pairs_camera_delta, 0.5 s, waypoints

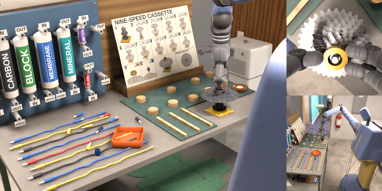R 299 -39 1481, 6 91 40, 22 -41 89, 32, tips 0 -28 159, 15 26 160, -15 27 160. Camera 1521, -5 -91 -41

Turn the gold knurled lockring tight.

position x=+0 y=+0 z=+1 rotation rx=+0.2 ry=+4.1 rz=+1.9 grip=-18 thumb thumb_x=+0 thumb_y=+10 thumb_z=-5 index index_x=+0 index_y=-10 index_z=-4 middle middle_x=+0 middle_y=-9 middle_z=-4
